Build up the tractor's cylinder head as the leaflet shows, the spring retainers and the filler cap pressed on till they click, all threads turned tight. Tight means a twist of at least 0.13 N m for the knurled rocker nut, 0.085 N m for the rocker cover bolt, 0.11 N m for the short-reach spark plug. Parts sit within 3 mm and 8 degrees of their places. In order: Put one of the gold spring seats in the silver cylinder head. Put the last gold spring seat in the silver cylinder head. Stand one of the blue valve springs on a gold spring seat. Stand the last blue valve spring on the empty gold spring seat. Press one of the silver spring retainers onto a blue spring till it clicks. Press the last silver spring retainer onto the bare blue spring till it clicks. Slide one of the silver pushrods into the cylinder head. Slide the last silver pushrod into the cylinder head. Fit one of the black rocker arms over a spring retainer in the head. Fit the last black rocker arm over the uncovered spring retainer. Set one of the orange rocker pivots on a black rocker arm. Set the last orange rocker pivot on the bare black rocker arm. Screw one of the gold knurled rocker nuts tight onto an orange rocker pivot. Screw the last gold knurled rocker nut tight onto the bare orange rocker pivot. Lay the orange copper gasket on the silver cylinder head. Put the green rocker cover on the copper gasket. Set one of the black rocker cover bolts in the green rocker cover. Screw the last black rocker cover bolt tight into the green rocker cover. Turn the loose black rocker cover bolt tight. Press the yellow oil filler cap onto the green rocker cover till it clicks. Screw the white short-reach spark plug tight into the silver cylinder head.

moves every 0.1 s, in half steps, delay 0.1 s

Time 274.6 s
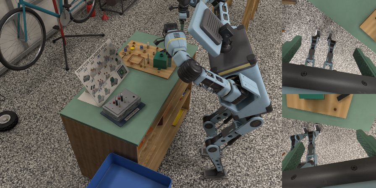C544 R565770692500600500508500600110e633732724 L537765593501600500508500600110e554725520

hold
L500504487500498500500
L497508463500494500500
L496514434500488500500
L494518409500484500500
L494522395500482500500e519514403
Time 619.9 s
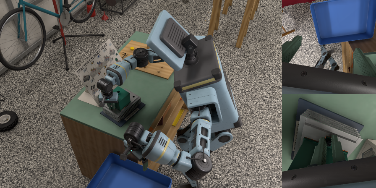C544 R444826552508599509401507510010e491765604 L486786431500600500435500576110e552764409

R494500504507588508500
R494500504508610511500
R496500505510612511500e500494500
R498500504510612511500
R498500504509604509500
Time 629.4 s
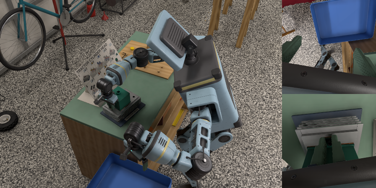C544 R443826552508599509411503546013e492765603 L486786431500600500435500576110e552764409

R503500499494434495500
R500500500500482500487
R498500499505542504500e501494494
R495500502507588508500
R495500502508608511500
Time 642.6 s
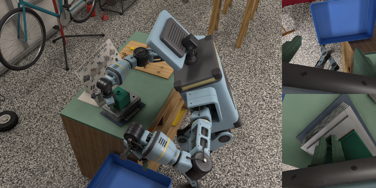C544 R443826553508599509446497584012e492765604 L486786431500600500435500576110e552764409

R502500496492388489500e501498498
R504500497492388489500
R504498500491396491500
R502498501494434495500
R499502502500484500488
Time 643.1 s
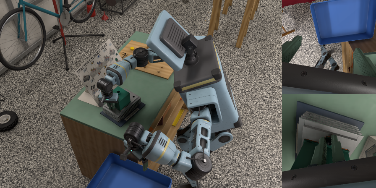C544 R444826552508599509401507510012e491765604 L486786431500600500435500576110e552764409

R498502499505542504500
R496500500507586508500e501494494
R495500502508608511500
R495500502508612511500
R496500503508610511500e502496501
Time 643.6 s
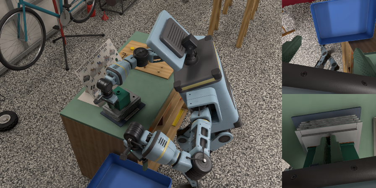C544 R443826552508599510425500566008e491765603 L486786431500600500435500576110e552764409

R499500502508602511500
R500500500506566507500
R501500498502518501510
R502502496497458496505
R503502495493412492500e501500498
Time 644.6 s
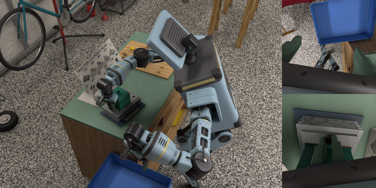C544 R443826552508599509404505527013e492765603 L486786431500600500435500576110e552764409

R500500500498484499487
R499500502505542504500
R495500502507588510500
R495500502508608511500e500496500
R496500503508612511500
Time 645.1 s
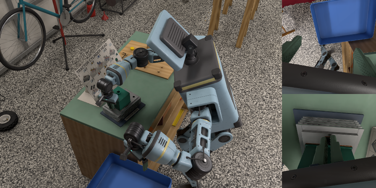C544 R443826552508599509418501557008e491765604 L486786431500600500435500576110e552764409

R496500503508612511500
R498500504509604509500e501494498
R499500502506564505500
R501500498503524504500
hold
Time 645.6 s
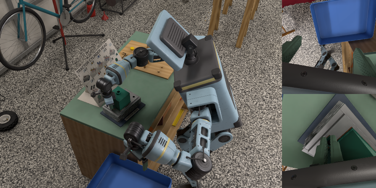C544 R443826553508599509475493596008e492764603 L486786431500600500435500576110e552764409

R501500498500500500500
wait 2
R502500496495454496510
R503500495493408492505
R504502497492388489500
R504500497492388489500e500500500
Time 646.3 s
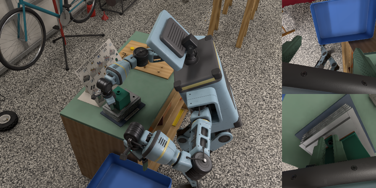C544 R443826553507599509446496584013e491764604 L486786431500600500435500576110e552764409

R503500499492390489500
R503500499492394489500
R503500499494434493500
R500500500498484499487
R498500499505542504500e502494496
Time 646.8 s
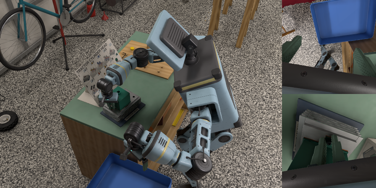C544 R444826552508599509401507509012e491765604 L486786431500600500435500576110e552764409

R495500502507586508500
R495502502508608511500
R495500502508612511500e502494501
R496500503510612511500
R498500504508604511500
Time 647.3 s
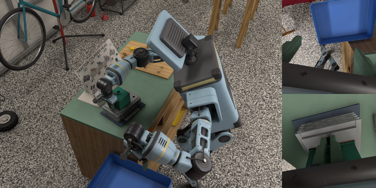C544 R443826553508599509432499573008e491765603 L486786431500600500435500576110e552764409

R500500500506566507500
R501500498502516501510
R502500496497458496505
R502502496493414492500e499498497
R501500498492392489500
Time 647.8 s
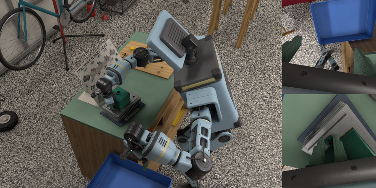C544 R443826553508599509454495589013e491764604 L486786431500600500435500576110e552764409

R502500496492388489500
R504500497492388489500
R504500497491396491500e498498504
R503500499494434495500
R500500500498484499487
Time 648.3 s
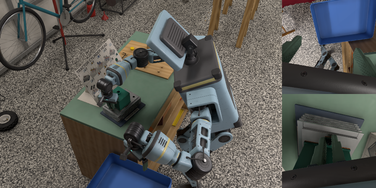C544 R444826552508599509402506519013e491765603 L486786431500600500435500576110e552764409

R499500502505542504500
R496500503507588508500
R495500502509608509500
R496500503508610511500e499494497
R496500503508612511500
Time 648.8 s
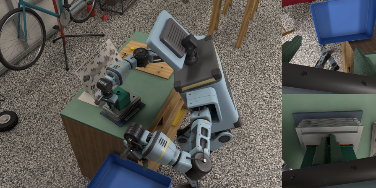C544 R443826552508599509424500565008e491765603 L486786431500600500435500576110e552764409

R498500504508604511500
R499500502506568505500
R501500498502520501510
R502500496497460496504e501496498
R503500495493412492500
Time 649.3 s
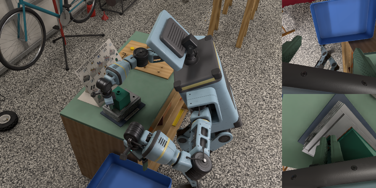C544 R443826553508599509474493596009e491765603 L486786431500600500435500576110e552764409

R502500496491392491500
R503502499492390489500e500500500
R503500499492388489500
R504498497492396489500
R503500499494434493500
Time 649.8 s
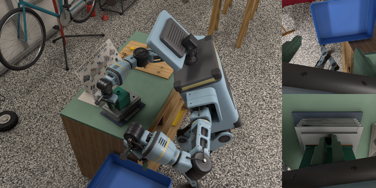C544 R443826552508599509407504537013e491765603 L486786431500600500435500576110e552764409

R500502500498482499487
R499500502504542506500
R495500502507588510500e500492500
R495500502509608509500
R496500503509612509500
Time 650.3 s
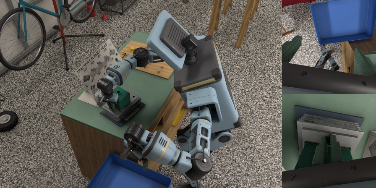C544 R443826552508599509413502549009e492765603 L486786431500600500435500576110e552764409

R496500503508612511500
R498500504508604511500e499494502
R499500502506568507500
R501500498501518503510
R502500496497458496504
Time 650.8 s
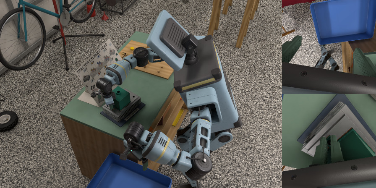C544 R443826553508599509473493596009e491764604 L486786431500600500435500576110e552764409

R502500496493412492500
R504500497492392489500e499500497
R503500499492390489500
R504500497492388489500
R504500497492396489500
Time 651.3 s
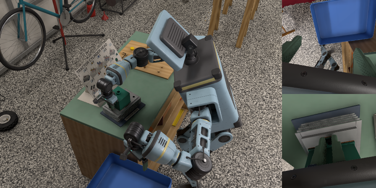C544 R443826552508599509416501555013e492765603 L486786431500600500435500576110e552764409

R503500499496436494500
R500500500498482499487
R497502501503542504500e501492498
R495502502507588510500
R495502502508610511500
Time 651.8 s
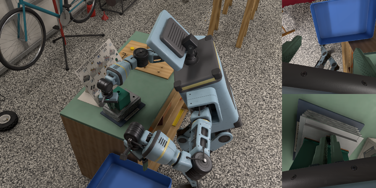C544 R444826552508599509402506521009e492765603 L486786431500600500435500576110e552764409

R496500505508614511500
R497500505509612509500e499498497
R498500504509604509500
R500500500506568507500
R501500498501518503510
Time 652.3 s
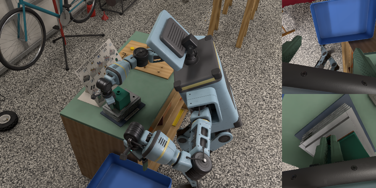C544 R443826553508599509465494593009e492765603 L486786431500600500435500576110e552764409

R502500496497458496504
R503500495493412492500e500498496
R502500496492392489500
R501500498492390489500
R504502497492390489500e501502503
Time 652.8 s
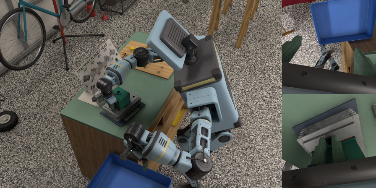C544 R443826552508599509429499571013e492764603 L486786431500600500435500576110e552764409

R503500499491396491500
R503500499494434495500
R502500501499474497500
R500500500
hold
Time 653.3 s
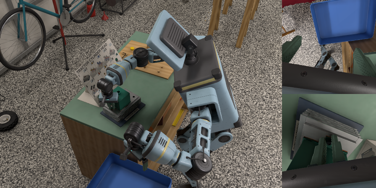C544 R444826552508599509401507507013e491765604 L486786431500600500435500576110e552764409

hold
hold
R497500501503546504487
R497500501507592510500e500494500
R495500502507612512500
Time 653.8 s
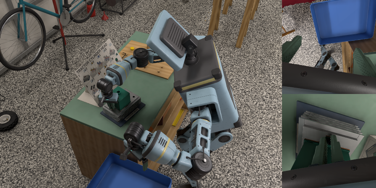C544 R444826552508599509405505530009e492765603 L486786431500600500435500576110e552764409

R496500503508612511500
R498500504509612509500e501496498
R498500504509604509500
R500500500506568507500
R501500498501518503510
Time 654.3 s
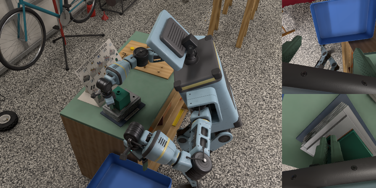C544 R443826553508599510471493595009e492764603 L486786431500600500435500576110e552764409

R502500496495458496504
R503500495493412490500
R502500496492392489500e501500498
R504502497492388489500
R503500499492390489500
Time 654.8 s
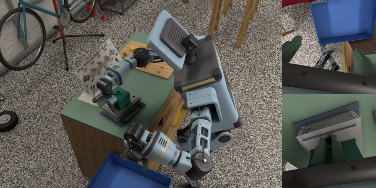C544 R443826552508599510416501555013e492765603 L486786431500600500435500576110e552764409

R503500499491396491500e498500504
R503500499494434495500
R500500500498484499487
R497500501503542504500
R495500502507588508500
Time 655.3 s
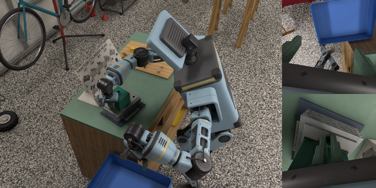C544 R444826552508599509401507514009e491765604 L486786431500600500435500576110e552764409

R495500502509608509500e501496494
R495500502508612511500
R496500503510612511500
R498500504509604509500e502496501
R502500501506568507500
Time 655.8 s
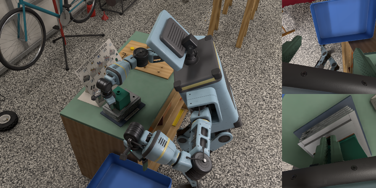C544 R443826553508599509456495590009e492765603 L486786431500600500435500576110e552764409

R503500499501520503510
R502500496495458496504
R503500495493412490500
R504500495492392489500e501502498
R504502497492390489500
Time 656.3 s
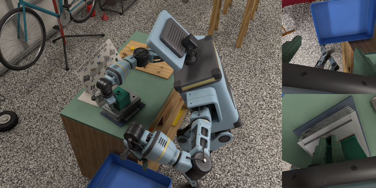C544 R443826552508599509437498578013e491765603 L486786431500600500435500576110e552764409

R503500499492388489500
R504500497492394489500e502500501
R503500499494434495500
R500500500498484499487
R497500501505542504500
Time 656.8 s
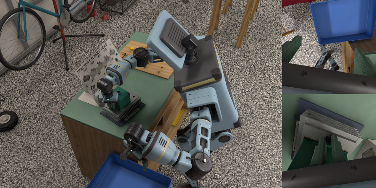C544 R444826552508599509401507509013e491765604 L486786431500600500435500576110e552764409

R496500500507586508500
R495500502508608511500e499498497
R496500505508614511500
R498500504508612511500e499494502
R498500504508606511500
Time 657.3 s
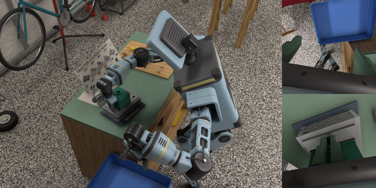C544 R443826553508599509439498579008e491765604 L486786431500600500435500576110e552764409

R500500500506568507500
hold
hold
hold
R501500498500500500510
R501500498500500500505
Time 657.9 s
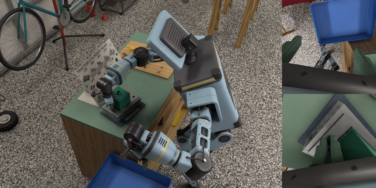C544 R443826553507599509475493597009e491764604 L486786431500600500435500576110e552764409

hold
hold
R500500500499496497500
R501498498499488497500
R499496497498480499500
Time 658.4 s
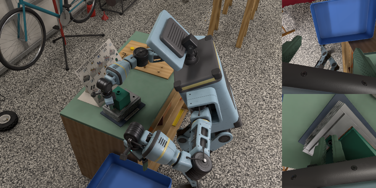C544 R443826553508599509473493596014e492765603 L486786431500600500435500576110e552764409

R499492497496472498500
R498492499497466496500
R498492499497464496500
R499492497497466496500
R499492497499472497500e502490492
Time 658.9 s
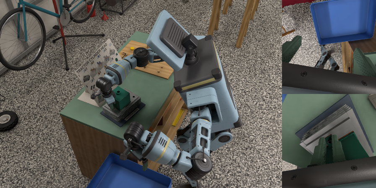C544 R442824552508599509447497585014e492764603 L486786431500600500435500576110e552764409

R499486497498480499500
R500474500498488499500
R500452500
R500424500500498500500
R502408501
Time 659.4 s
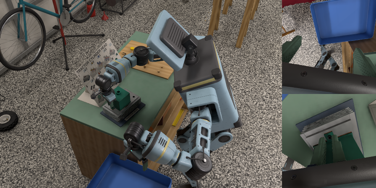C544 R442818552508599509436498577014e492760602 L486786431500600500435500576110e552764409

R502410505
R502430523500498500532
R506456549e498468556
R511480576500496500500e495478590
R515494595498494499500e500484613
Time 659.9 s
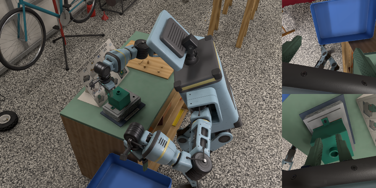C544 R443798557507599509435498576036e492750608 L486786431500600500435500576110e552764409

R515498604497492501500e505494617
R516498607499492502500e512500612
R517500605500494500500e522498605
R517500605498494499500
R516500607498494499500
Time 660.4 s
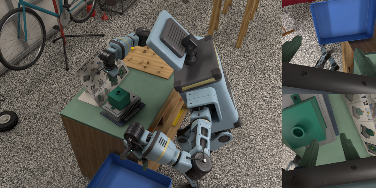C544 R447797584505600508430498572046e495748638 L486786431500600500435500576110e552764409

R516500607497492501500
R516500607499492502500
R516500607500492500500e545502578
R515502604500494500500e549502574
R515504604497494501500e551508570
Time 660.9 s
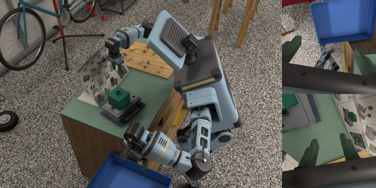C544 R452797616504600507425498566046e508749666 L486786431500600500435500576110e552764409

R516510607498494499500e555512567
R516512607500494500500
R517518605500492500500
R516516602497492501500
R515522604497494501500
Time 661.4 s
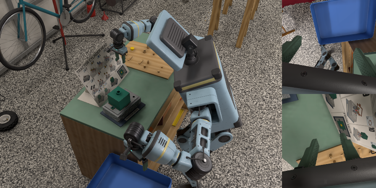C544 R456799641503600506422499562046e520753679 L486786431500600500435500576110e552764409

R515524604499494502500e550514539
R516528602500494500500e546514533
R514530602499494502500e544516529
R514532602499492502500e539518525
R517536601499492502500e538516522
